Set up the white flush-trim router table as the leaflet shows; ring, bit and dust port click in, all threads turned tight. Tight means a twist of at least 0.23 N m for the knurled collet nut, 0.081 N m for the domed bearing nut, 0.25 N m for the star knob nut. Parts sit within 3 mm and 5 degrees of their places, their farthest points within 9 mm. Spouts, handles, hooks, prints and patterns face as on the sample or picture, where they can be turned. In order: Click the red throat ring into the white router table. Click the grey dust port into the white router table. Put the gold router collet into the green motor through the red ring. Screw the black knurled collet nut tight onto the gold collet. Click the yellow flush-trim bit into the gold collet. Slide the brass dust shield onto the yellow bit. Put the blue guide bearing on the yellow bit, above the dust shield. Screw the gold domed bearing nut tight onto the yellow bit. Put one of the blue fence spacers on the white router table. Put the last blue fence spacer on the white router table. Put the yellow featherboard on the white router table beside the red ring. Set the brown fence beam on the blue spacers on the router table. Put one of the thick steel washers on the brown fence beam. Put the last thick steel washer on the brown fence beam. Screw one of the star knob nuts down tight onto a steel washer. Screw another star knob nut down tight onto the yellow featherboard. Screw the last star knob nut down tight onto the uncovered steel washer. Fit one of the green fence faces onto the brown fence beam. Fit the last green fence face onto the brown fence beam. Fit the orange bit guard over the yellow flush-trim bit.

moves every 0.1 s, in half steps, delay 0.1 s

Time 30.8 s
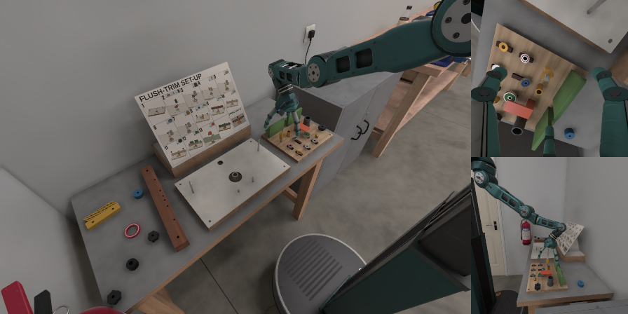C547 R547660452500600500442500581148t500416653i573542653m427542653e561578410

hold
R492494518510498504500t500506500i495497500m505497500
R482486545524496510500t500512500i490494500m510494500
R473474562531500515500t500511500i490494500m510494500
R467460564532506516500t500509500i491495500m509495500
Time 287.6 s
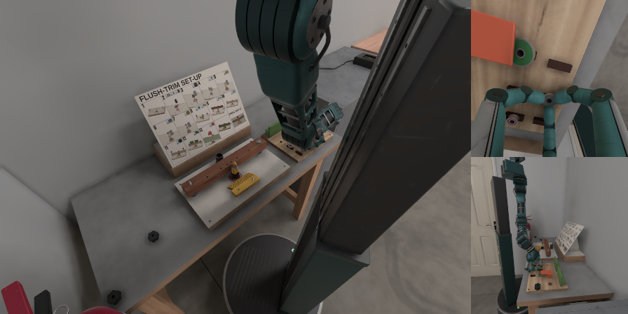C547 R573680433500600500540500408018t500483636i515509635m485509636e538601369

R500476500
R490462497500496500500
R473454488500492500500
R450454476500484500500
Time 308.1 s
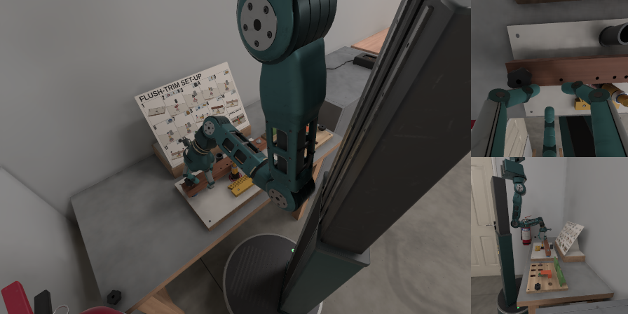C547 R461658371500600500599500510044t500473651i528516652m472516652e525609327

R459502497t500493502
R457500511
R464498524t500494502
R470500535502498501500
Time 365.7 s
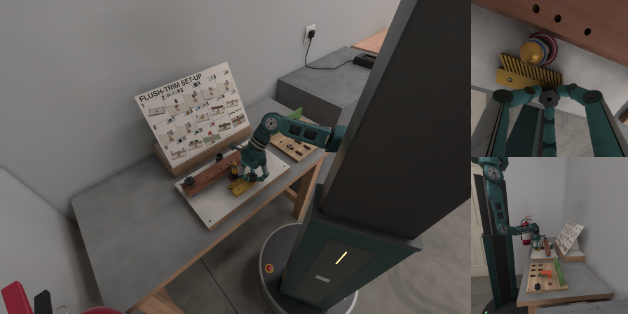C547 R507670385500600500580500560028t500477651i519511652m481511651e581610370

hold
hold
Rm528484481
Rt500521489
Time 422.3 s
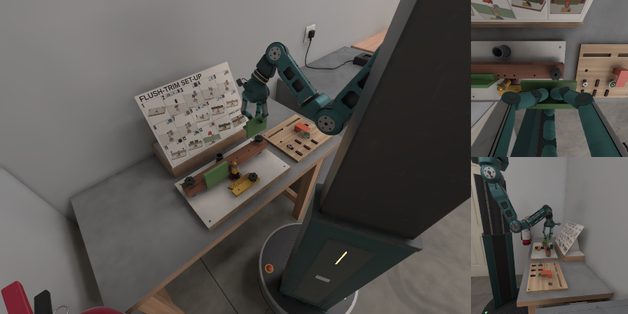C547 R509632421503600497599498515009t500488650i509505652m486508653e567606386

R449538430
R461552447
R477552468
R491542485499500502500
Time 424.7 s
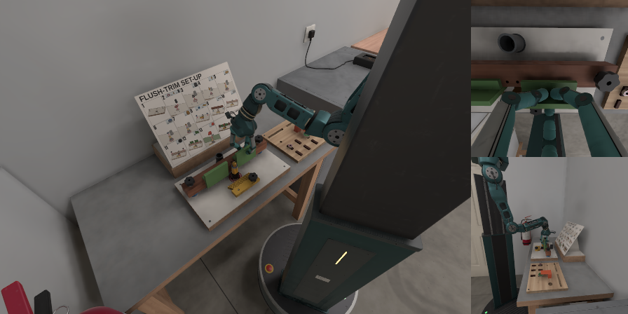C547 R500656408503600497599498516009t500488650i509505652m486508653e571608378

R500510500
R500510500
hold
hold
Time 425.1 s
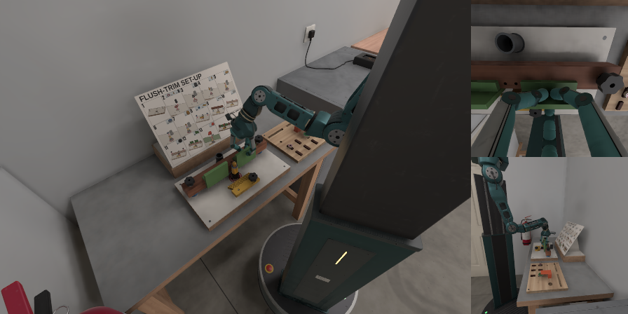C547 R500657408503600497599498516009t500489650i509505651m486508652e571608378

Ri484491489m519489488
R499500502t500504498i490494493m514492492
Rt500494501i502501498m502499497
Rt500488502i511506501m494503500
Rt500488502i512507501m493504500
Rt500491502i511506502m493504501
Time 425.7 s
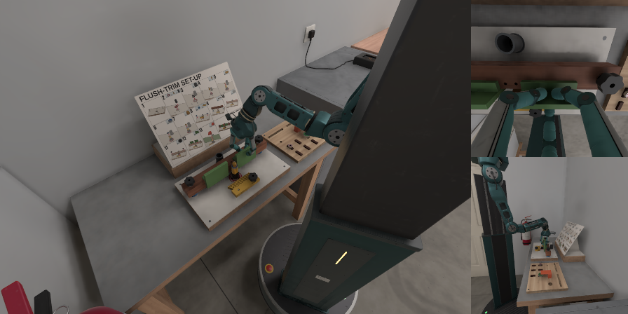C547 R500657408503600496599498516021t500480651i515509651m483510652e571608378

Rt500497501i504503501m497502500
R501496498
R501484498t500501500
R500468500
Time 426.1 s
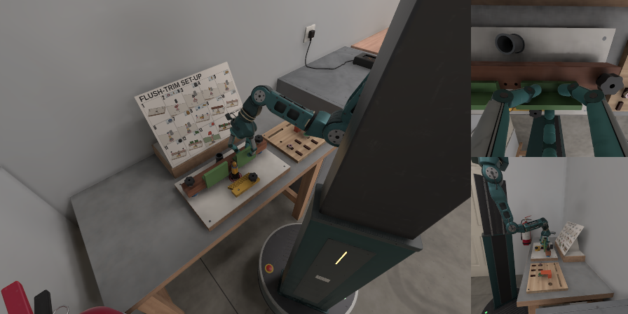C547 R500656408503600497599498516033t500475653i522513652m479512652e571608378

R503446503
R512434510t500497500i502501500m498501500
R538446529t500491500i507504500m493504500
R561466548t500486500i512507500m488507500
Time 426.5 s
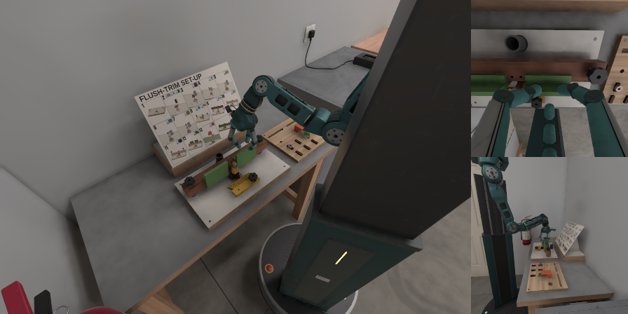C547 R504644411502600497599498516038t500472653i524514652m477514652e570608379

R580484561498500499500t500484500i515508500m485509500
R586494566t500483500i516509500m484509500
R587502567t500483500i516509500m484509500
R584508564500500497500t500487500i512507500m488507500
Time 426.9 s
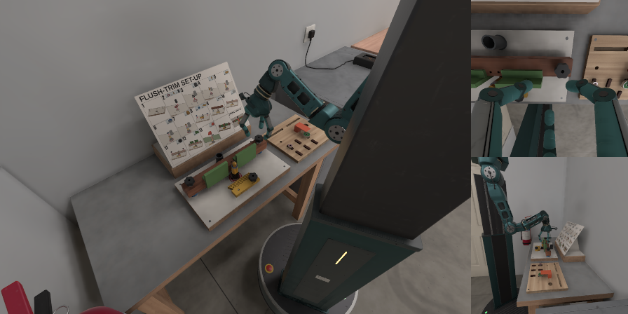C547 R519642422502600496599498516075t500454653i539523653m461523652e576608382

R584514564
R584518564
R583524563
R582532565498500499500
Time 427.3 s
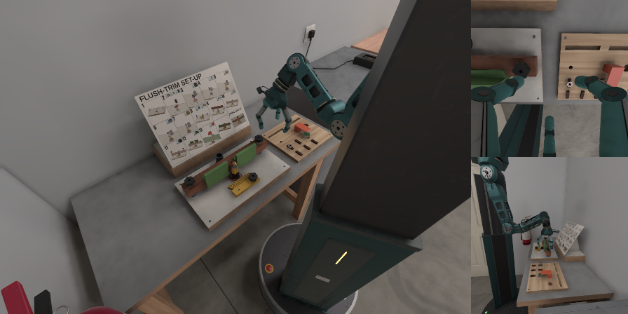C547 R539646437503600496599498516095t500444653i548528653m452528652e580608385

R580538563
R580540561
R580542561
R578542559
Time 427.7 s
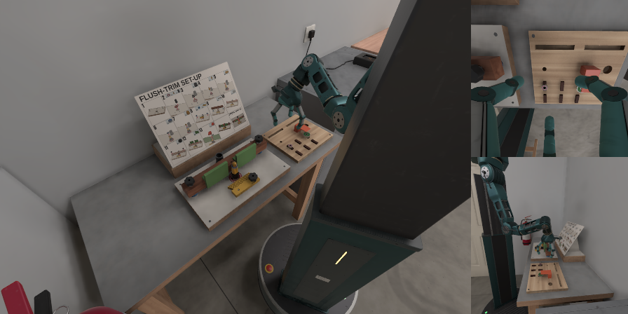C547 R554653449503600495599498516096t500444653i548528653m451528652e584606392

R572538557
R565536551500500497500
R548530537
R531524523
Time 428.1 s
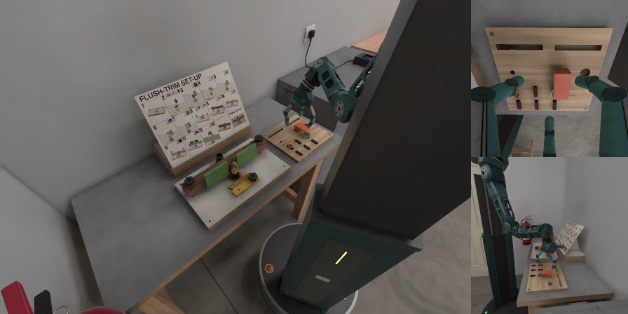C547 R568661460504600494599497516096t500444653i548528653m451528652e587603401

R514514511
hold
hold
hold
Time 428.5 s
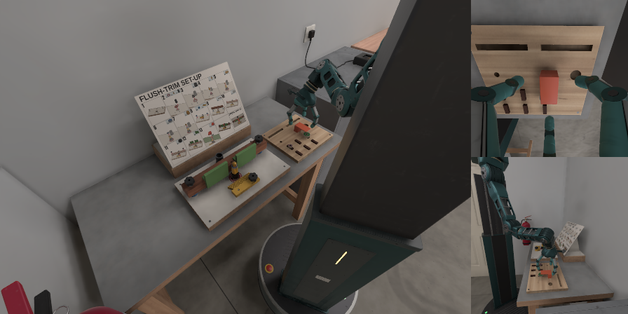C547 R571664462504600494599497516096t500444653i548528653m451528652e588603403

R500510497
R500520497
R501528498
R500530500
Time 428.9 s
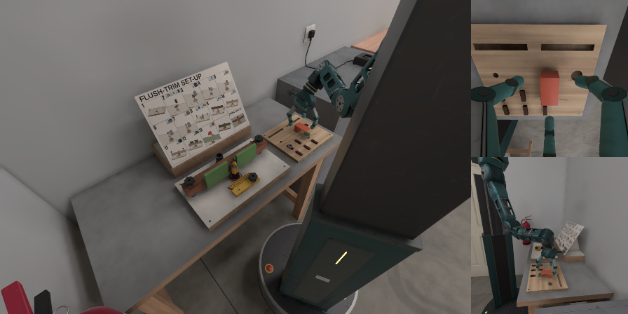C547 R571667462504600494599496516096t500444653i548528653m451528652e588603402

R500526500500502500500
R500520500
R500510500
R500504500
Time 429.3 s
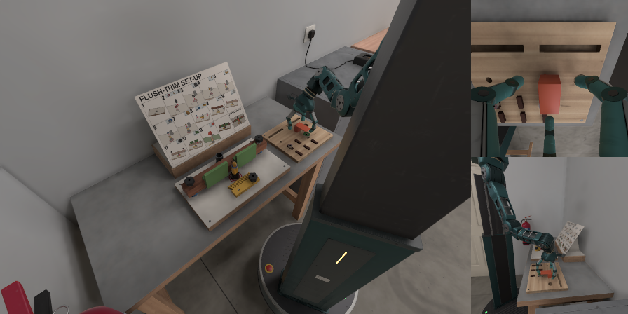C547 R571672462504600494599496515096t500444653i548528653m451528652e588602403

hold
Rt500505500i496498500m504497500
hold
Ri496498500m504497500
Rt500505500i496498500m504497500
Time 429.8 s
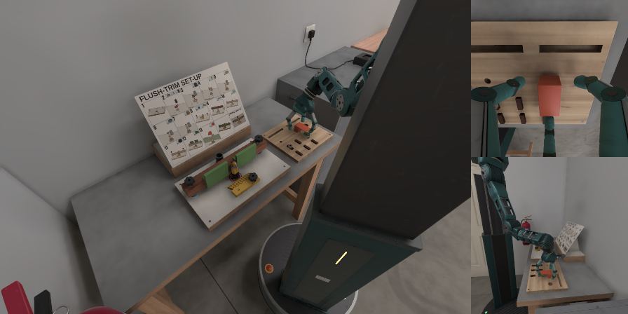C547 R571672462504600494599496515087t500448653i545526653m455526652e588602403

Rt500505500i496498500m504497500
Rt500505500i496498500m504497500
Rt500505500i496497500m499500500
Rt500505500i496497500
